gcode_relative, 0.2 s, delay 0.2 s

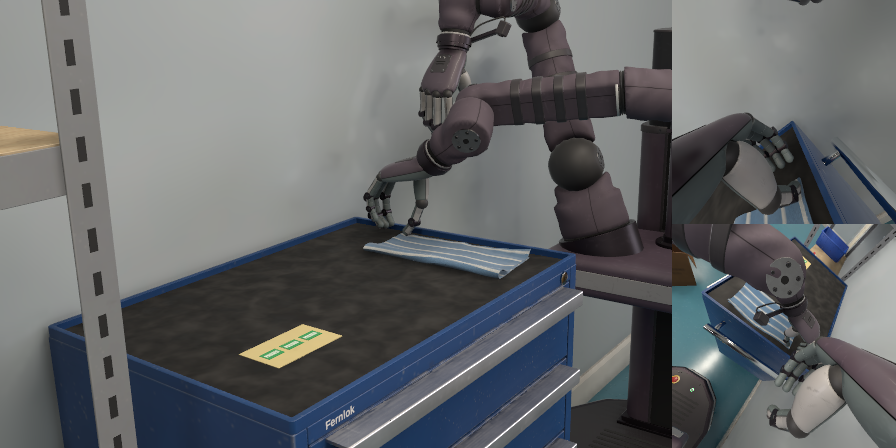R 379 -287 1043, -34 0 -94, 94 0 -34, 26, tips 15 21 140, 21 62 140, 4 63 140, -13 63 136, -27 66 121. L 547 -318 891, 0 -24 -97, 0 97 -24, 26, tips 15 -21 139, 21 -63 140, 4 -62 140, -12 -63 135, -27 -66 121. Camera 1744 557 1301, -73 -63 -26, -64 77 -4

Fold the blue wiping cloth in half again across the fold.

T1 G91 G1 X0.0 Y0.0 Z0.0 A0.0 B0.0 C0.0 S26.7
T2 G91 G1 X4.4 Y4.2 Z11.7 A2.7 B-0.2 C0.0 S26.6
